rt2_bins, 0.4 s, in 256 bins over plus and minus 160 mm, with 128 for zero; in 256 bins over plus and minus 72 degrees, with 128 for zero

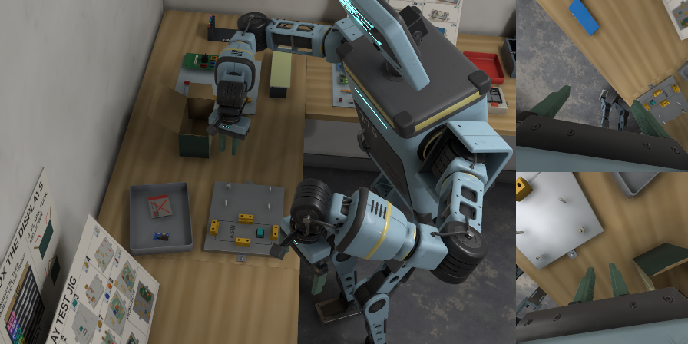R 451 -236 104, 1 0 -100, 73 -68 1, 26. L 512 361 306, 0 0 -100, 17 -98 0, 110. Base. Camera 958 1077 1430, -30 -64 -71, -93 38 5

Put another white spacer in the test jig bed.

0 102 60 128 128 128 104 195 128 128 128 128 128 128 0 128 128 128
